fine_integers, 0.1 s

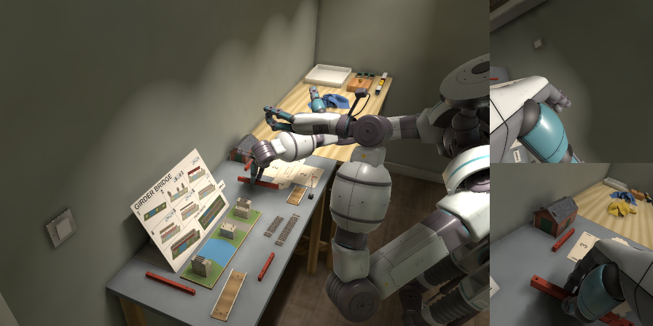R 843 -208 904, 24 5 -97, -6 -100 -6, 7, tips 22 44 153, 30 72 154, 5 71 155. L 636 189 1489, 56 -82 11, -80 -51 31, 119, tips 21 14 152, 30 -130 154, 6 -130 154. Camera 504 1187 1939, 22 -81 -55, -97 -25 -2
84335,-20838,90381,-30614,1045,-3663,736,2191,4396,15309,3001,7204,15434,542,7139,15500,63561,18856,148882,15705,-5245,14724,11900,2139,1351,15194,2993,-12957,15361,577,-13007,15449

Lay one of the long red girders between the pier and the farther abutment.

84298,-20487,91730,-30625,981,-3594,0,2268,5358,15019,2980,6596,15227,571,6682,15306,63551,18835,148906,15704,-5246,14727,11900,2134,1349,15194,2993,-12956,15361,577,-13006,15449
